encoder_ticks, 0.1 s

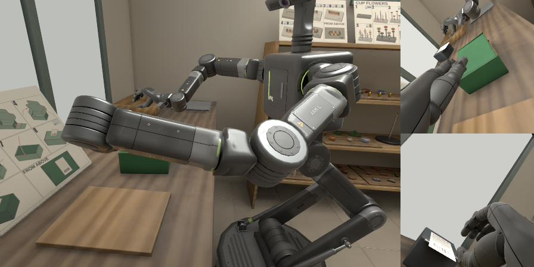R joints 100 45 -122 101 -8 -87 120, 649 -326 915, 72 -39 -58, 51 -27 82, 20, tips 16 32 123, 21 65 124, 4 70 125, -12 70 122, -27 72 109. L joints 73 40 -44 55 109 -93 -76, 579 266 893, 1 -27 -96, -4 96 -27, 30, tips 55 -104 74, 27 -143 97, 5 -154 102, -17 -145 98, -40 -123 85. Torso joints 218. Base. Camera 454 761 1167, -10 -93 -35, -99 10 4
3181,2560,658,3200,1956,1060,3413,20,16,32,123,21,65,124,4,70,125,-12,70,122,-27,72,109,2876,2501,1550,2671,3291,994,1181,30,55,-104,74,27,-143,97,5,-154,102,-17,-145,98,-40,-123,85,218,0,0,2048

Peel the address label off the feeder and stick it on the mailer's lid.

3174,2562,666,3196,1949,1060,3412,30,15,24,124,21,70,125,4,69,125,-12,71,122,-27,72,109,2875,2501,1550,2671,3291,993,1181,30,55,-104,75,27,-143,97,4,-154,101,-17,-144,97,-40,-123,85,218,0,0,2048
